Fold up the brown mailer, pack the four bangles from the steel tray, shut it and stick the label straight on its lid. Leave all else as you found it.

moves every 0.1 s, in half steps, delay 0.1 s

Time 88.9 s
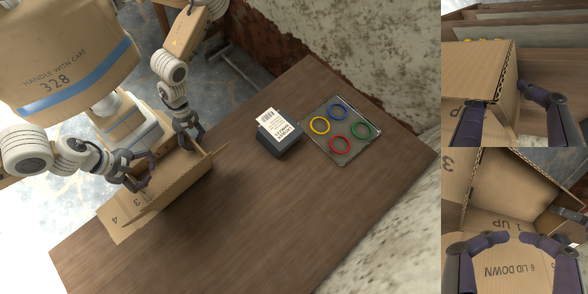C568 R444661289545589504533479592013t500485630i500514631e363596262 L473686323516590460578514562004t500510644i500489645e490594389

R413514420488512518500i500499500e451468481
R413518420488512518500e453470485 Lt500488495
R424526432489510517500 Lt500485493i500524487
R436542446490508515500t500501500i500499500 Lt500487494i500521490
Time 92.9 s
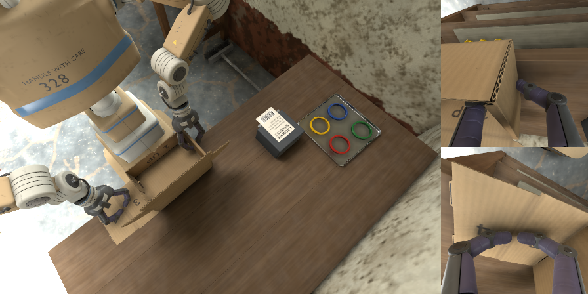C568 R415693270529595488546498589006t500488628i500511629e351607256 L473686324515590460579513559004t500509644i500489646e490595389

R483510515t500497504i500503503 L499498502500502500500
Rt500496505
R491504508i500504503
R492480507
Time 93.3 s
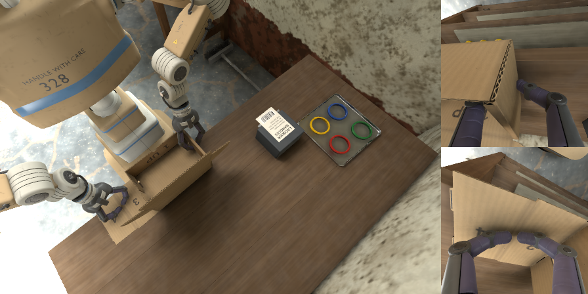C568 R414692271529595488546497589006t500488629i500511630e350607256 L473686324515590459580513559004t500509644i500489646e491595389

R493462505t500495504 Lt500487494i500522489
R498466503t500498501i500501500 Lt500484491i500527485
R498484503t500501498i500499499 Lt500482490i500529483
Rt500503497i500498498 Lt500488494i500521489
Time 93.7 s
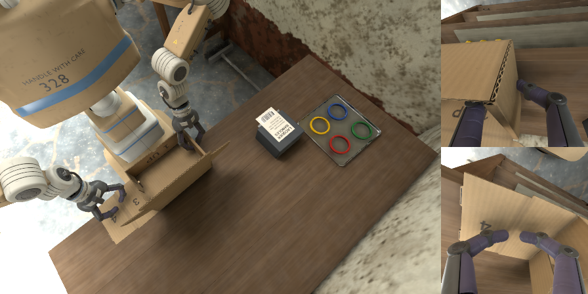C568 R413687272528595489546497589013t500484633i500514632e349604256 L473686324515590460580513559003t500509644i500489646e491595389

Lt500490495i500519491
R499494502501500498500t500496499i500504499 Lt500493497i500513495
R493488502505502497500 Lt500498499i500503499
R488482506508504493500e472492490 Lt500501500i500499500
R481476508513504490500 L498500503t500503500i500497500
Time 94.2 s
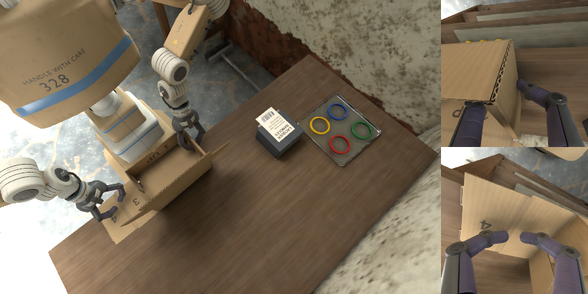C568 R412686272530595491546494588018t500482630i500517630e346603255 L473686324515590459580513559006t500510644i500488646e491594390

R475470508518506487500 L496494502499498502500t500506500i500494500
R473468509521506486500 L493480499498494503500t500509501i500493500
R474466510521506486500 L490458497498490506500
R474468510521506486500 L491436498497488508500t500504501
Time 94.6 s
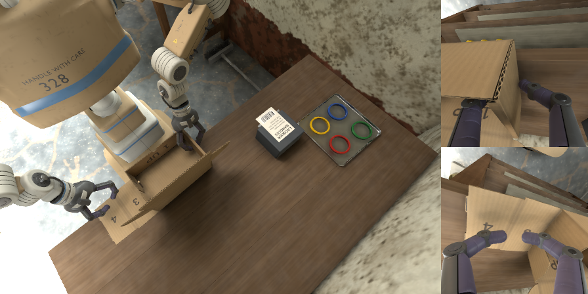C568 R409681274537593499549481585020t500481630i500518631e335603253 L473685323514590459579515560017t500516645i500483646e491594390

R474468510520508485500 L499418502497490510500
R476468511518508487500 L505412504496496512500
R476466511520506488500 L504418498500504510500e499454533
R476468511521506486500 L489448476509522502500
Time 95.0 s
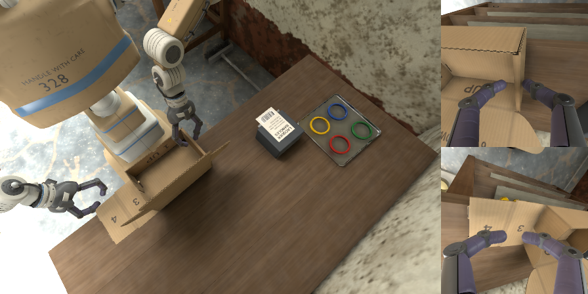C568 R404675275547588509550465579020t500481630i500518631e321603253 L472670323511590458573521564024t500520645i500480646e491586395

R475468508520506485500 L475474452517536491500
R475470508520508485500 L466484440521542486500
R475470508518506487500 L467486443520540488500
R480476509516504490500 L474488456516534490500
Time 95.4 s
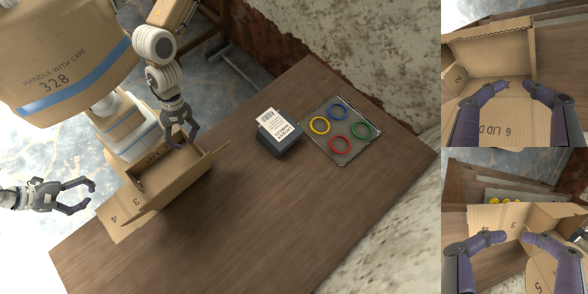C568 R398668278557580520549448569020t500481630i500518631e304605257 L467662314506594467588511547024t500520645i500480646e481579383

R488482508511504493500 L482492471511524493500
R497488508505502497500 L492496488505512497500
R499494504 L498498499
hold
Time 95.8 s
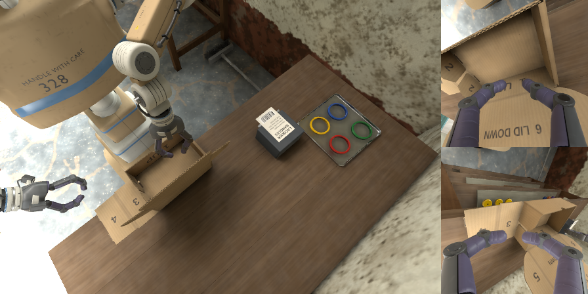C568 R396665279561576524548441565020t500481630i500518631e299606258 L464661308505596473594504534024t500520645i500480646e475578377

hold
hold
hold
L502498504
R502498504
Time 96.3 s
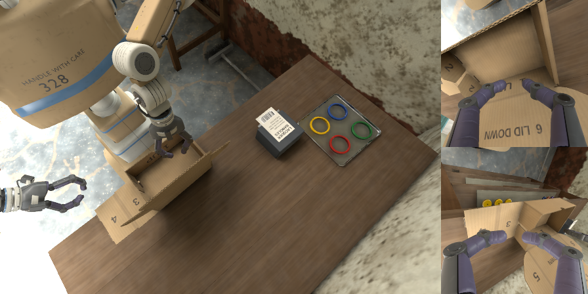C568 R396665279561576524548441565020t500481630i500518631e299606258 L464661308505596473594504534024t500520645i500480646e475578377

hold
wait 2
Lt500501501i500499501
Lt500511504i500490503
Lt500528506i500471505
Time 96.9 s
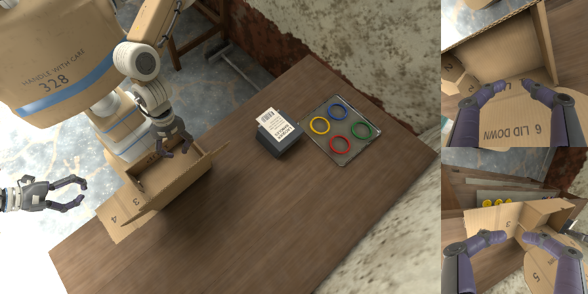C568 R396665279561576524548441565020t500481630i500518631e299606258 L464661308505596473594504534026t500521646i500479647e475578377

Lt500543501i500456501
Lt500540497i500458497
Li500473495
Lt500513496
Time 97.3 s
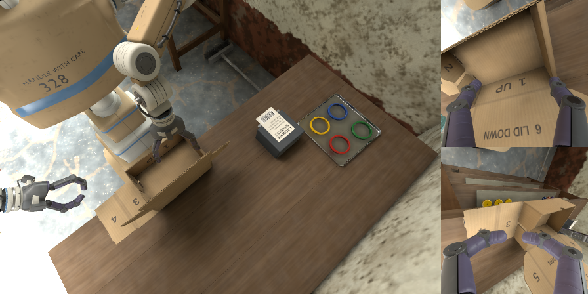C568 R396665279561576524548441565020t500481630i500518631e299606258 L464661308505596473594504534118t500568649i500434649e475578377

hold
hold
Ri500501501 Lt500499500
Rt500491508i500509508 Lt500499500
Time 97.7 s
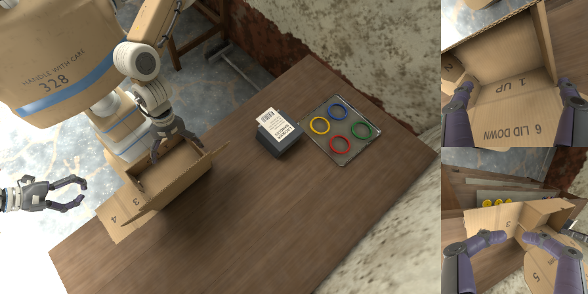C568 R396665279561576524548441565020t500481630i500518631e299606258 L464661308505596473594504534126t500576646i500427647e475578377

Rt500475516i500528517
Rt500460516i500542516
Rt500458507i500545507
Rt500471500i500530499
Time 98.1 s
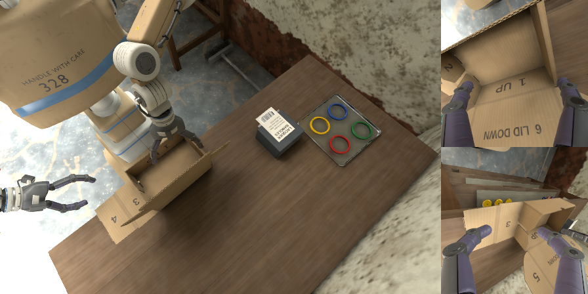C568 R396665279561576524548441565101t500441649i500559649e299606258 L464661308505596473594504534126t500574646i500427647e475578377

Rt500484497
hold
hold
hold
